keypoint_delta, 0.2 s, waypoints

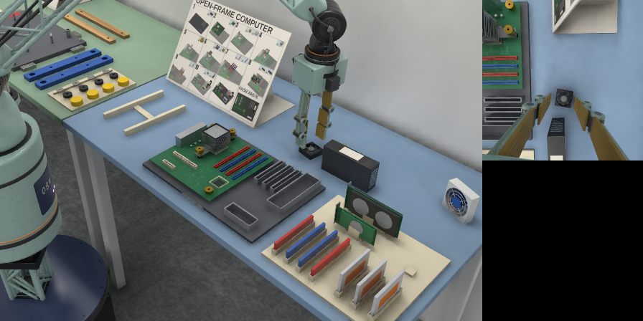R 203 900 1289, -3 100 0, 80 2 60, 64. Base. Camera 1744, 0 61 79, 100 -1 0

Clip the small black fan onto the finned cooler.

R501501498506503502508499500 B500500500
